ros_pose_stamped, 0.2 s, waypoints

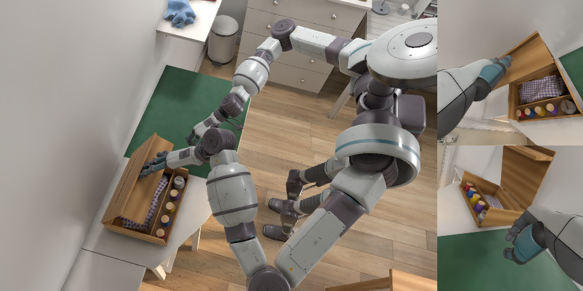R 633 75 89, 20 22 -96, 68 67 29, 17, tips 22 39 153, 30 77 155, 5 76 155. L 622 339 307, 0 20 -98, -93 -35 -7, 34, tips 73 -128 92, 37 -177 119, 7 -188 127. Base. Camera 440 741 1328, 7 -49 -87, -95 -29 9
right_pose: {position: {x: 0.6326, y: 0.0748, z: 0.0893}, orientation: {x: 0.380, y: 0.913, z: 0.139, w: 0.051}}
right_gripper: {position: 0.0172}
right_thumb: {thumb_x: 0.0216, thumb_y: 0.0392, thumb_z: 0.1530}
right_index: {index_x: 0.0300, index_y: 0.0772, index_z: 0.1550}
right_middle: {middle_x: 0.0053, middle_y: 0.0763, middle_z: 0.1546}
left_pose: {position: {x: 0.6217, y: 0.3393, z: 0.3074}, orientation: {x: -0.819, y: 0.565, z: 0.057, w: 0.084}}
left_gripper: {position: 0.0344}
left_thumb: {thumb_x: 0.0725, thumb_y: -0.1281, thumb_z: 0.0917}
left_index: {index_x: 0.0372, index_y: -0.1774, index_z: 0.1190}
left_middle: {middle_x: 0.0066, middle_y: -0.1884, middle_z: 0.1270}
base: {forward: 0.0000, left: 0.0000, turn_left: 0.000}

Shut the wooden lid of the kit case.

right_pose: {position: {x: 0.6329, y: 0.0749, z: 0.0890}, orientation: {x: 0.380, y: 0.913, z: 0.139, w: 0.051}}
right_gripper: {position: 0.0171}
right_thumb: {thumb_x: 0.0218, thumb_y: 0.0388, thumb_z: 0.1533}
right_index: {index_x: 0.0300, index_y: 0.0771, index_z: 0.1550}
right_middle: {middle_x: 0.0052, middle_y: 0.0764, middle_z: 0.1546}
left_pose: {position: {x: 0.6033, y: 0.3383, z: 0.2914}, orientation: {x: -0.819, y: 0.564, z: 0.049, w: 0.089}}
left_gripper: {position: 0.0349}
left_thumb: {thumb_x: 0.0723, thumb_y: -0.1282, thumb_z: 0.0917}
left_index: {index_x: 0.0379, index_y: -0.1776, index_z: 0.1185}
left_middle: {middle_x: 0.0057, middle_y: -0.1906, middle_z: 0.1248}
base: {forward: 0.0000, left: 0.0001, turn_left: 0.000}
